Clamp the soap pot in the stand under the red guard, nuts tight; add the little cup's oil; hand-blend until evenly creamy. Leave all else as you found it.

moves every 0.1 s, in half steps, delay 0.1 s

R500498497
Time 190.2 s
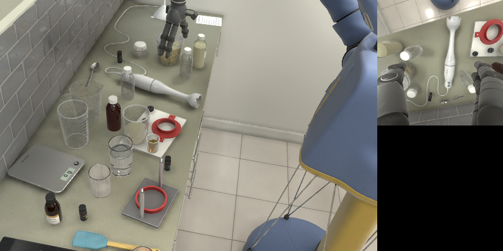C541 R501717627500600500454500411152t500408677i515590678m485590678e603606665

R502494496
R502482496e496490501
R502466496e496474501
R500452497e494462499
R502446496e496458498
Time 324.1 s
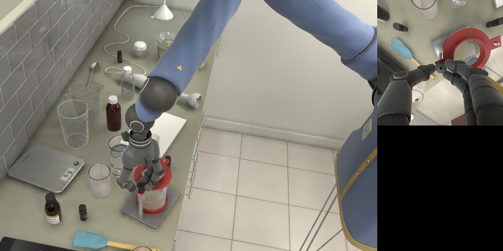C541 R481735448501600501575499566017t500478676i515520678m485517677e545592520

R502498496498406501500i500493498
R500502497500440500500m500494498e502496483
R500506497500484500500e488522510
R500508497500538500500e476546537
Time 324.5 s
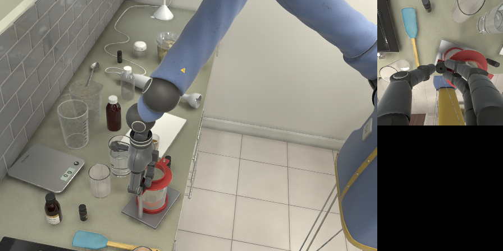C541 R481735448501600501523499597017t500479676i515519678m485517678e548586514

R499506498500582500500
R499506498500604500500
R500506497501608502500
R500504497501608502500e480552532
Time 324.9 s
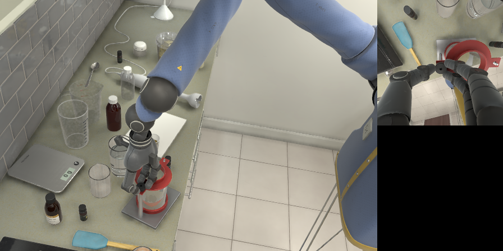C541 R481735448501600500564499577017t500478676i515519678m485517677e544594522

R500506497500608500500
R500506497500608500500i500497499e483550529
R502506499500608500500
R502506499500608500500
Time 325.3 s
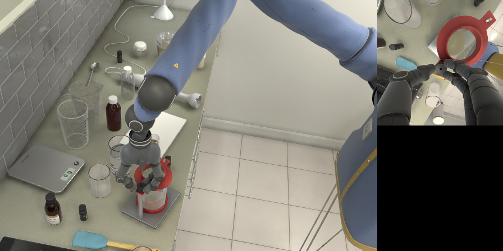C541 R481735448501600500599499512017t500478676i515519677m485517677e541603528

R503506500500608500500e486550527
R503504500500602500500e493526513
R503504497500594500500
R503504497500594500500
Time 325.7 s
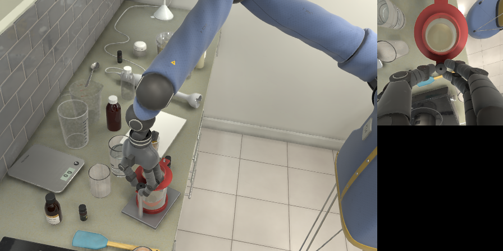C541 R481735448501600499581499441017t500478676i515519677m485517677e539610533

R504506499500602500500e488544517
R504506499502606499500
R504504499502604499500
R505504496500602500500e489542509
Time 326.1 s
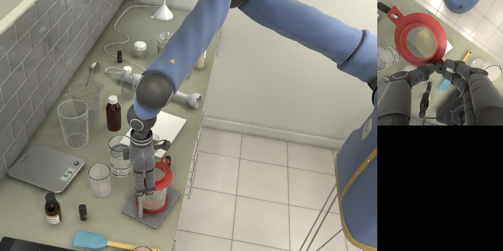C541 R481735449500600499523499403017t500478676i515518677m485516677e538616537

R506506498500602500500
R506504498500604500500
R507506497500604500500e489542506
R508508494500590500500t500505499i500494498m500497499e493532503
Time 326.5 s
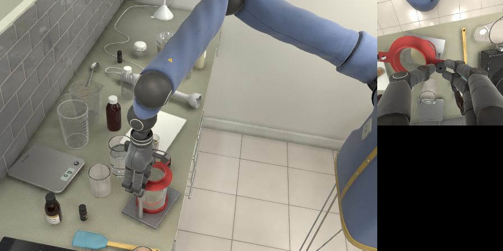C541 R481735449499600500453499412016t500479675i515519678m485515677e536623539

R506508495500552500500e494526502
Re497520505
R503508497497508500500
hold
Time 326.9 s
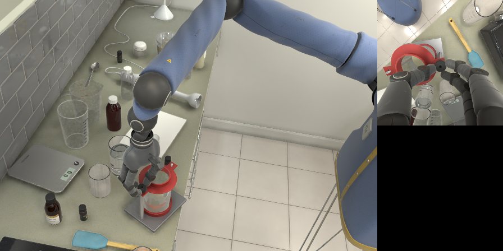C541 R481735449500600501423500436014t500479675i515520678m485512676e535626539

hold
R505496496t500502500i500496499e503486497
R505484496498498501500t500501500i500499500e508462491
R503484497500464503500t500499500i500501500m500501500e511458494
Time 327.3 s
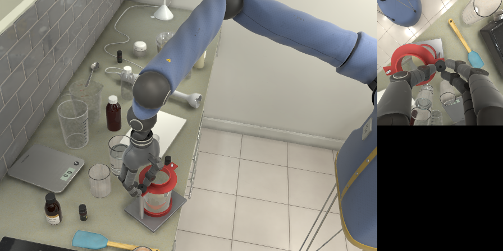C541 R481735449500600500423500436014t500479675i515520678m485512676e536625539

R503486497498426501500t500498499i500502500m500503500e508466494
R502492499500406500500t500498499i500503499m500504500e506472488
R500498500500400500500i500503500m500507501e506474488
R499498498500400500500t500499501m500508501
